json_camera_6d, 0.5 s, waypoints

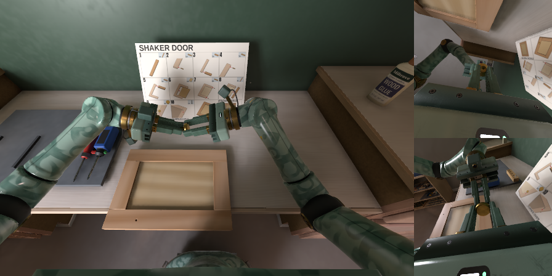R -57 -31 471, -95 18 25, 0 -80 60, 31. L -87 -30 473, 95 19 25, 0 -80 60, 13. Base. Head 0 53. Camera 1270, 0 -60 -80
{"right": {"position": [-0.057, -0.031, 0.471], "rotation": [-0.305, -0.576, -0.758, 0.004, -0.797, 0.604], "gripper": 0.031}, "left": {"position": [-0.087, -0.030, 0.473], "rotation": [-0.315, 0.568, 0.760, 0.003, -0.800, 0.599], "gripper": 0.013}, "base": [0.000, 0.000, 0.000], "head": [0.000, 0.922]}

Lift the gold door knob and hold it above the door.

{"right": {"position": [-0.057, -0.031, 0.471], "rotation": [-0.305, -0.576, -0.759, 0.004, -0.797, 0.603], "gripper": 0.001}, "left": {"position": [-0.087, -0.029, 0.473], "rotation": [-0.315, 0.568, 0.760, 0.003, -0.801, 0.599], "gripper": 0.036}, "base": [0.000, 0.000, 0.000], "head": [-0.001, 0.922]}
